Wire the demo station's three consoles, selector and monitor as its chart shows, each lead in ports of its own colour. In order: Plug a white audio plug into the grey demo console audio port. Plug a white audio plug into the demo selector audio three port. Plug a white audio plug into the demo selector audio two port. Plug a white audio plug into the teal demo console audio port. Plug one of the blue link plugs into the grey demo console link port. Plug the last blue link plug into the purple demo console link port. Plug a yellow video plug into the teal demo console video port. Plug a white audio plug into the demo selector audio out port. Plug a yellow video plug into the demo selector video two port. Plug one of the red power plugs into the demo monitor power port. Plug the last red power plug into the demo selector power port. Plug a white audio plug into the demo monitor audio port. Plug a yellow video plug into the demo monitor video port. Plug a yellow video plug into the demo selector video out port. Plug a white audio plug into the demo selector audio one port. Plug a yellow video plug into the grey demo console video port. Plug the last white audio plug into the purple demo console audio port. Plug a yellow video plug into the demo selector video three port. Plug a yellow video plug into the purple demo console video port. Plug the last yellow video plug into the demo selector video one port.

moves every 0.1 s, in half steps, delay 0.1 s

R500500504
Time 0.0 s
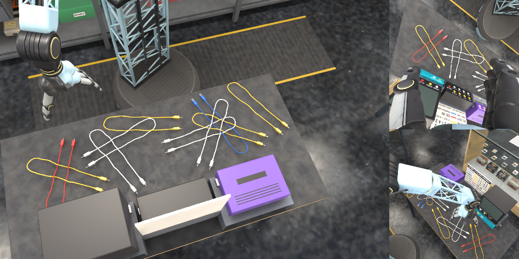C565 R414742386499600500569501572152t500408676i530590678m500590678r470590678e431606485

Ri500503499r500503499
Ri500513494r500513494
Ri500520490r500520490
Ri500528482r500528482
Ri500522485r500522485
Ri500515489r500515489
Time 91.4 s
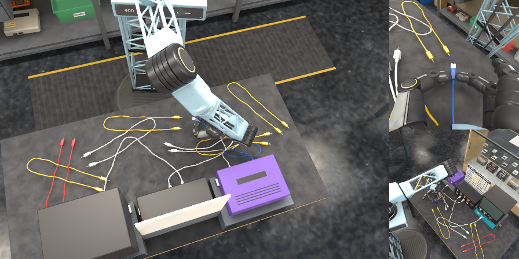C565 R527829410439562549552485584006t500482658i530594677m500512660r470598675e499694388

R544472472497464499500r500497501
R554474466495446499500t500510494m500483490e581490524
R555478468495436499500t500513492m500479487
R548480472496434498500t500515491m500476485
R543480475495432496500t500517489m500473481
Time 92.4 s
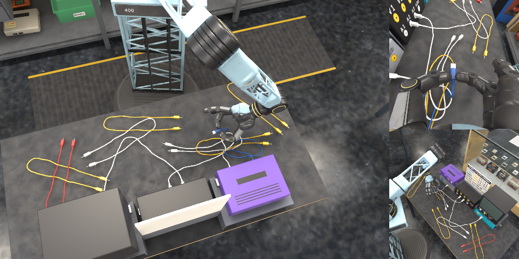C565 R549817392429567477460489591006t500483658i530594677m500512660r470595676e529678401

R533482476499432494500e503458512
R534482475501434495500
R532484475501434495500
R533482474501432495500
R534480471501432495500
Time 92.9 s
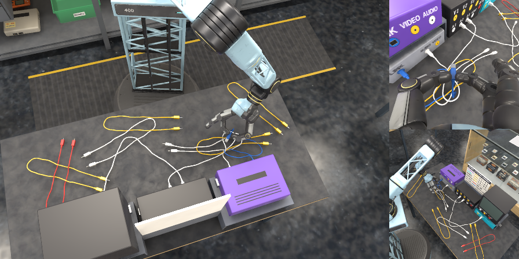C565 R559812384458569442414491551006t500483658i530594677m500512660r470595676e531666406

R535480465501434495500
R537482460501434495500
R534486455502438496500
R526494450504446495500
R521500453502460496500
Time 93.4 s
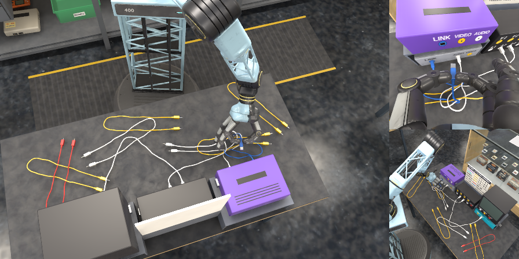C565 R570808373499571430400493493006t500483658i530594677m500512660r470595676e523654406

R514504460501476497500
R508504474501490497500
R503502489t500519487m500470478r500499500
Rt500517488i500499500m500473481
Rt500514491i500495502m500477485r500495502
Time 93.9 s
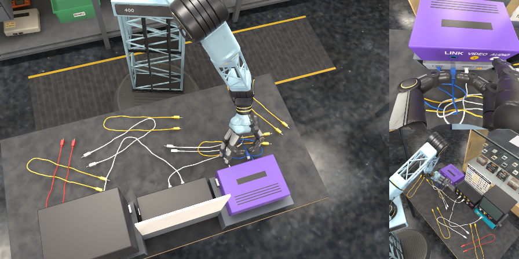C565 R574808364514572433404494474006t500483658i530594677m500512660r470594676e516653403

Rt500511493i500494502m500482489r500494503
Rt500509494i500498501m500485491r500497502
Ri500517492r500516492
Ri500521489r500521489
Ri500521488r500521488
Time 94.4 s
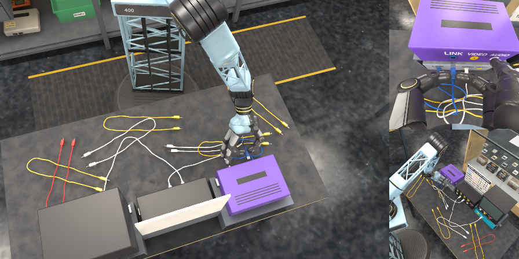C565 R574808364515572433404495474006t500482658i530593677m500512660r470593677e516653403

Ri500519487r500520487
Ri500516489r500516488
Ri500512490r500513490
Ri500507494
Rr500505495
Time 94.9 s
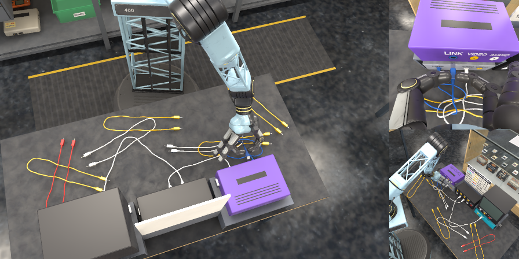C565 R574808364514572433404495474006t500482657i530623659m500512660r470622660e516653403

hold
hold
R502502492501500497500
R504502484
R503502485
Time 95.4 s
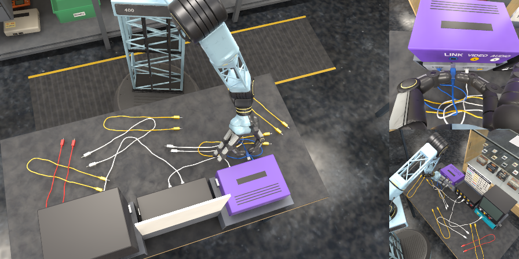C565 R574808363515572433404496474006t500482658i530626655m500512660r470622659e515653403

R502502492
R504502495
R503502494
R502502492
R501500490
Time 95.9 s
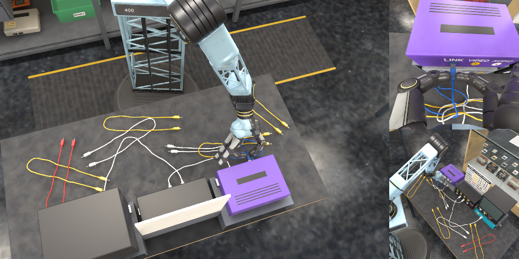C565 R575809360515573433404496474006t500482657i530626655m500512659r470622659e515654402

R503502489
R503504489
R502504492
hold
hold
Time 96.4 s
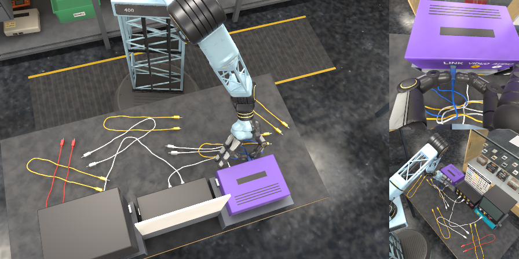C565 R576808359515572433404496474006t500482657i530626655m500512659r470622659e515654402

hold
hold
R501502497501500497500t500505497m500492496r500503498
R501502497501502497500t500500499m500499500r500501500
Rt500499500m500500501
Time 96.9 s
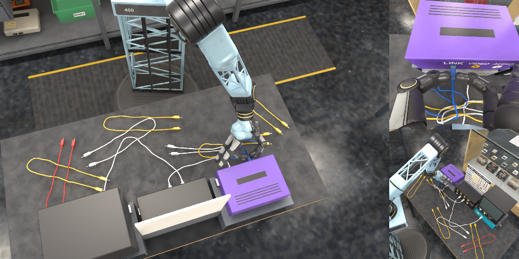C565 R576808359516573433404497474007t500482657i530626655m500512659r470624658e514654402

R500504500498500501500t500499500m500501500r500499501
R495506512490498499500t500499500
R492508526482500497500t500498500m500502499
R490512531476502495500
R492510530475502494500m500501500
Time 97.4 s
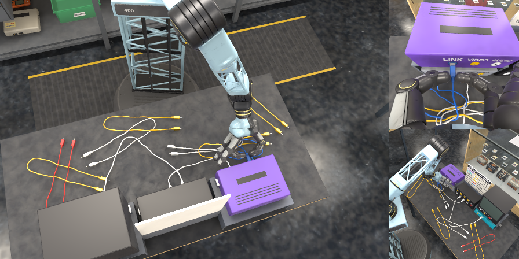C565 R575809361517566427403496474011t500480657i530626655m500514659r470623659e516657401

R494506522m500502500
R496502509494500497500t500501501i500499501m500502501r500501499
Rm500502501
Rr500502498
Ri500499501
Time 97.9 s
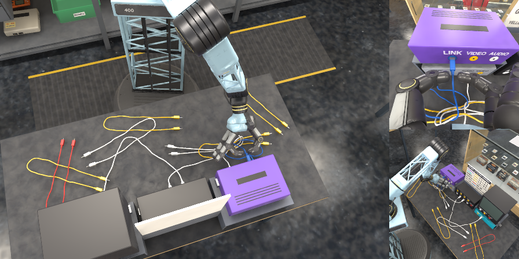C565 R574810364518559421403497475013t500480657i530626656m500516660r470622659e519663400

hold
R500500504m500501500r500503497
hold
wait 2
Rt500504500m500497500r500503497
Rt500505500m500495500
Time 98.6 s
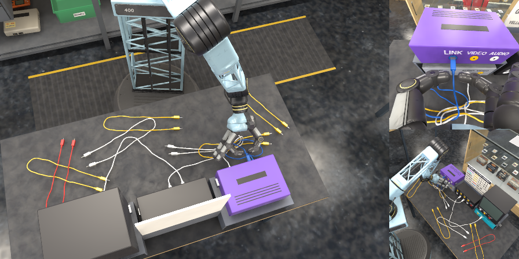C565 R574810364518559421403497475013t500481658i530625657m500517660r470622659e519663400

Rt500505500
R500500500t500504500m500495500r500503497
R501498495503500501500t500504500m500495500
R505496488506500503500m500495500
R504498484t500499500m500500501
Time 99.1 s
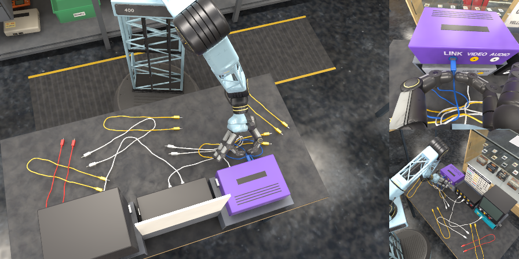C565 R574810363518560422403497475001t500486658i530625657m500510660r470621660e519663400

R506500478t500502499i500498501m500495498r500502498
R505502476i500496503m500494497r500500499
R504500479t500503499i500493506r500498501
R503500485i500493506m500492496r500498501
R501502486t500504499i500492506r500499500
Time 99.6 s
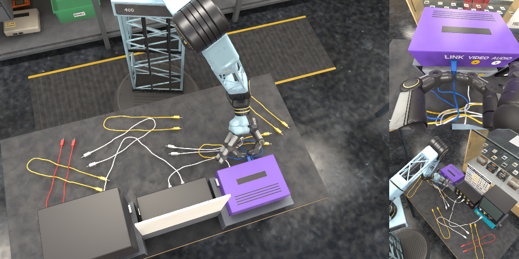C565 R575810362518562423403496474001t500487656i530620661m500511660r470616665e518661401

R499502494i500492506m500491496r500501499
R497500502t500505499i500492505m500490496r500502499
R496500505i500492505m500490495r500502498
R495500507t500506497i500493504m500489494r500502499
Rt500507496i500493504m500489493r500499500
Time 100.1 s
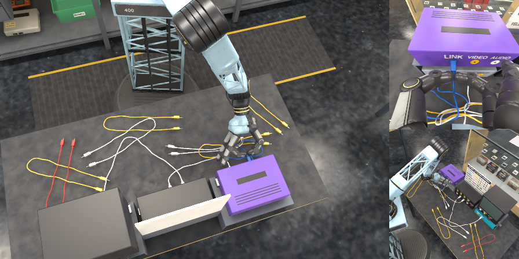C565 R575809362518561423403496474000t500486657i530609669m500509660r470612667e518661401

Rt500507497i500492504m500490495r500494504
Rt500506497i500492504m500492495r500493505
Rt500507497i500493504m500490495r500492505
Rt500505497m500493496
Rt500501498i500505498m500498497r500501499
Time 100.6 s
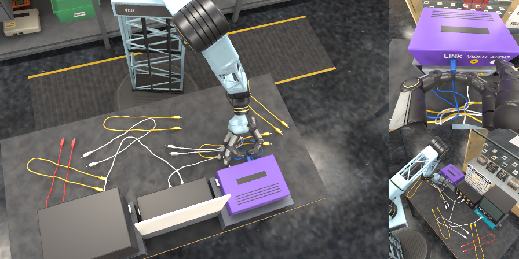C565 R575809362518561423403496475000t500486658i530598675m500509660r470605672e518661401

R499502503501502497500t500493499i500517490m500508499r500512492
Rt500488501m500515500r500519487
R499498505500498500500t500488501i500516489m500515501r500517487
R493486516i500514489m500510501r500511491
R485476525i500511491
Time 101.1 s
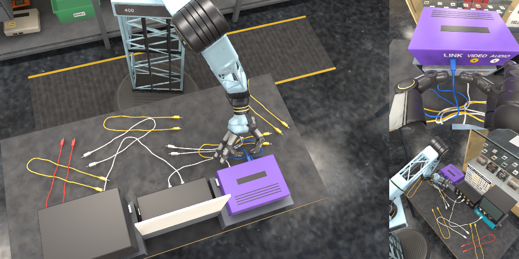C565 R574809363518562423403497474022t500476658i530615664m500522660r470621660e517661401

R458476527498496501500
R430484520499492503500t500499500
R399496506499486503500
R379508492498482501500
R368518484500478500500
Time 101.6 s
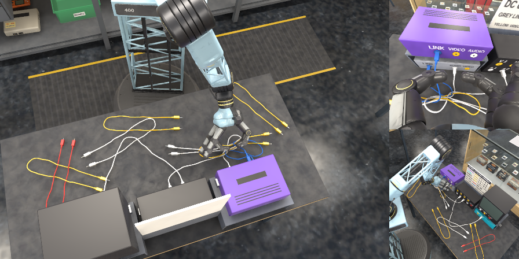C565 R557805367523562425406495467028t500473658i530624657m500524660r470624657e508654400

R369522482500476500500i500501500
R371520481498474501500
R371520481499474503500e372508487
R369522482499472503500e373506493
R368522480498470501500e370508499
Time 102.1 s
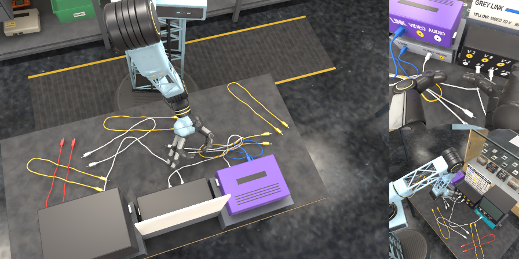C565 R523810362538562431416493447028t500473658i530625657m500524660r470624657e477655394

R370520479498470501500
R374520479498472504500
R376520478497472502500
R376520478498470501500e393520519
R371520478498470501500e425518514
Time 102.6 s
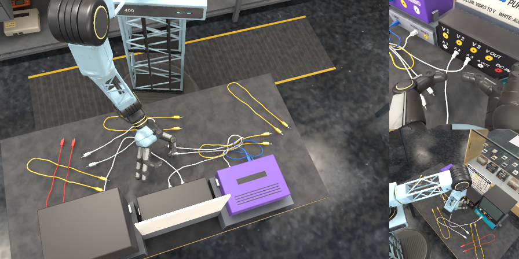C565 R490815357554562442433490427028t500473658i530625657m500525660r470624657e444657396

R370520479498470504500e443524510
R371520478498470504500e441534509
R370522476498472501500e446542506
R370522479498474501500
R372520480498476501500
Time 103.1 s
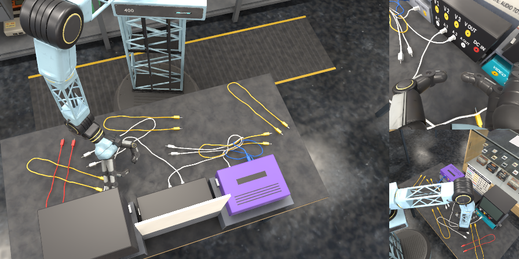C565 R455821352566562458455488412028t500473658i530625657m500525660r470624657e425663400

R374520479497478502500
R375522480497480502500
R385526481498484501500
R402526483498486501500
R436532486498492501500
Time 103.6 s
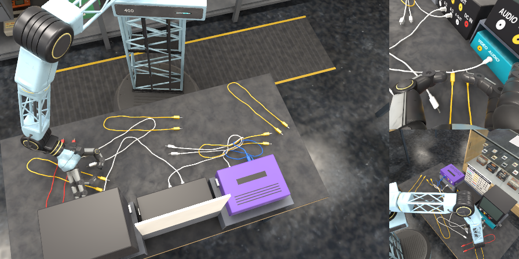C565 R423826347573562470473486405028t500473658i530625657m500525660r470624657e415678401

R471538489498496501500
R495530496
hold
hold
R501500502
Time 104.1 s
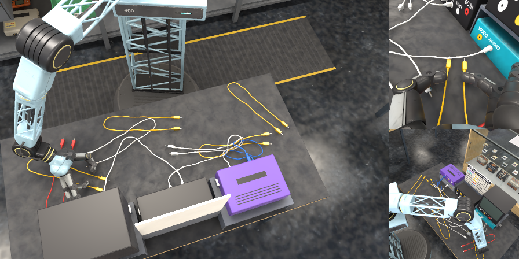C565 R416833345573562473477486404028t500473658i530625657m500525660r470624657e411689401

hold
R519506505500504500500
R540510509500508500500
R540516509e507504496
R525522506498504501500e502518496
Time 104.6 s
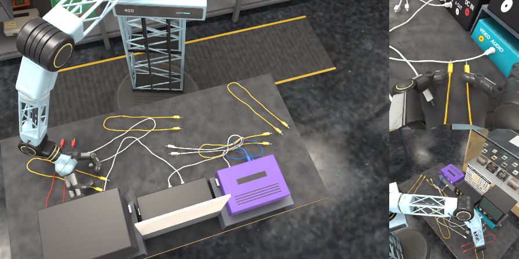C565 R422834346572562470473485405028t500473658i530625657m500524660r470624657e413688401

R509518504e504522495
R505508501500500500500e502518496
Re503508498
hold
Rt500501500m500499500
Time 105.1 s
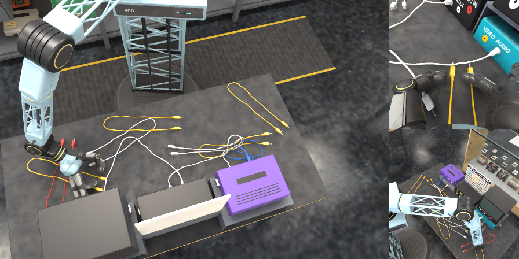C565 R424837346572562469472485405028t500473658i530625657m500525660r470624657e412689401

R509500499t500505500m500496500
R520500498500498500500m500495500
R517506497m500495500
R507514500t500503500m500495500
R499516503t500503500m500495500
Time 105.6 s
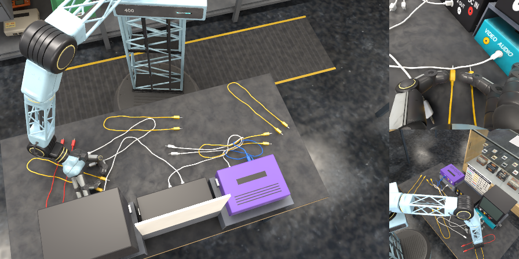C565 R427838345572562470473485405019t500478658i530625657m500520660r470624657e414689400

R499514503t500503500m500495500
R501510502t500504500m500495500
Rt500504500m500495500
Rt500504500m500499500
Rt500505497i500499501m500490495r500499501
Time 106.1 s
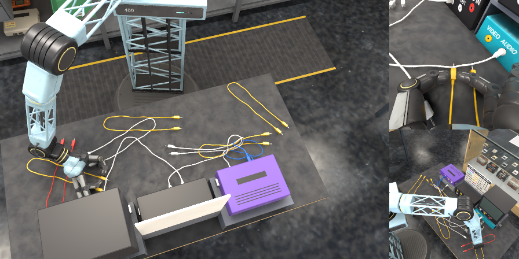C565 R427839345572562470473486405009t500481658i530625657m500514661r470624657e414691399

Rt500513492i500495504m500478485r500496504
Rt500519487i500492507m500468476r500492507
Rt500520487i500492506r500491507
Rt500521487i500492506m500468477r500491507
R497494502503500505500i500492506r500491507
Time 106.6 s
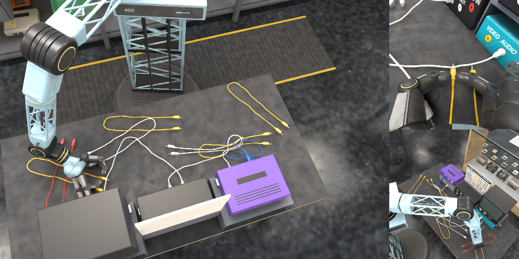C565 R427839345572563470473485405006t500482657i530617664m500512659r470620661e414691399

R493480504507502512500i500492505
R494470506514504529500i500492505m500468476r500492506
R499468505520506546500t500519488i500492505m500471479r500492505e600406474
R501468502525506559500t500521486i500492505m500468475r500492505e615396479
R501470502528506564500i500492504r500493504e619406486
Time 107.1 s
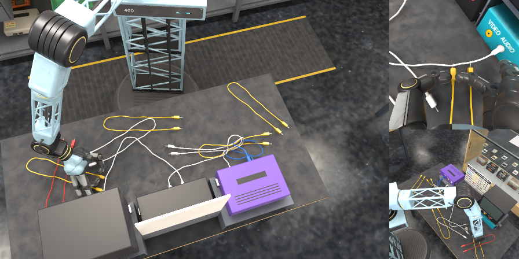C565 R425834346552581475473489404006t500483657i530605671m500512660r470609669e425676396

R495464503526504561500r500493504e618426489
R492458502521502552500e621448489
R494466501514500536500i500496502r500495502e598474489
R498484501e558500489
R497498502503500505500t500519488i500496502m500470478r500496502e529512490
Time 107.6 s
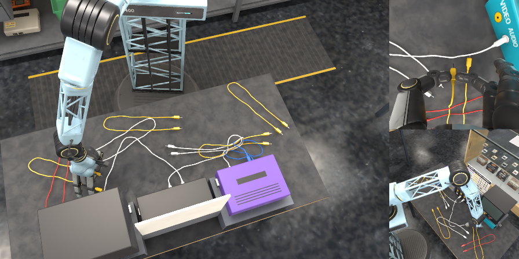C565 R423825346513599491473495404006t500483657i530597675m500512660r470599674e451656395

Rt500517489i500497501m500473481r500495502
Rt500514491i500495502m500477485r500492503
Rt500511494i500495502m500482489
Rt500509495i500498501m500484491
R501500502i500501500r500501500
